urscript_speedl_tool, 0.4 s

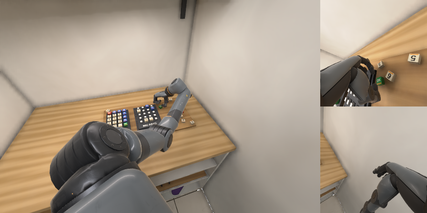R 339 199 133, 0 100 0, 77 0 64, 96, tips 17 -13 122, 29 106 123, 6 107 125, -18 107 121. L -3 568 649, -15 98 -15, 82 4 -56, 15, tips 17 -24 108, 26 -68 109, 6 -44 75, -13 -41 67. Base. Head 50 42. Camera 607, 0 67 75, 100 0 0

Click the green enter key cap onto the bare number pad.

speedl(in_tool([0.000, 0.000, 0.000, 0.00, 0.00, 0.00]), a=5) # right
rq_move(0) # right
set_thumb([0.000, 0.000, 0.000]) # right
set_index([0.000, 0.000, 0.000]) # right
set_middle([0.000, 0.000, 0.000]) # right
set_ring([0.000, 0.000, 0.000]) # right
speedl(in_tool([0.011, 0.001, 0.049, 0.00, 0.00, 0.00]), a=5) # left
rq_move(238) # left
set_thumb([0.000, -0.013, 0.000]) # left
set_index([-0.003, 0.027, 0.000]) # left
set_middle([0.000, 0.000, 0.000]) # left
set_ring([0.000, 0.000, 0.000]) # left
set_base([0.000, 0.000, 0.000])
set_head([0.00, 0.00])
